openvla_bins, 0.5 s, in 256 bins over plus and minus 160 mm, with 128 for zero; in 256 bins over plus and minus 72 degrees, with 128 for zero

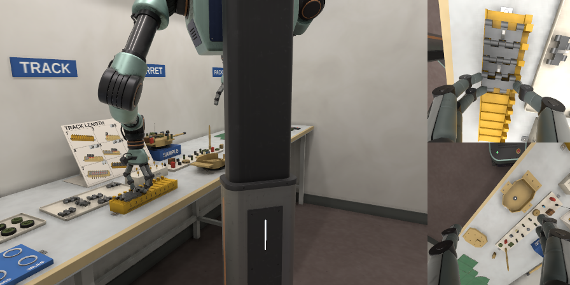R 84 -210 1559, 3 98 19, -97 7 -22, 126, tips 0 -75 146, 12 74 147, -12 74 147. L -280 166 1142, 4 99 16, -89 -4 45, 46, tips 0 32 145, 12 -35 147, -12 -27 146. Base. Camera 441, -3 -98 -20

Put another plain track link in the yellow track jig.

128 128 128 128 128 128 255 128 128 128 128 128 128 128 128 128 128 132 129 128 128 128 63 128 128 128 128 128 128 128 128 128 128 128 128
